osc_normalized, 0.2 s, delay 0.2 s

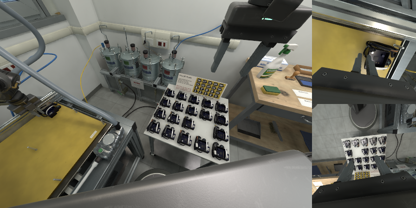R 332 -240 1310, 0 0 -100, 42 91 0, 62. L 599 640 920, 4 8 -100, 85 -53 0, 14. Base. Head -9 51. Camera 126 -13 1463, 62 -10 -78, -17 -99 0

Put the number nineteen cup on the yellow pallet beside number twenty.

[0.000, 0.002, 0.000, 0.000, 0.000, 0.000, -0.12, -0.184, 0.016, 0.209, 0.000, 0.000, 0.000, 0.74, 0.000, 0.000, 0.000, 0.000, 0.000]
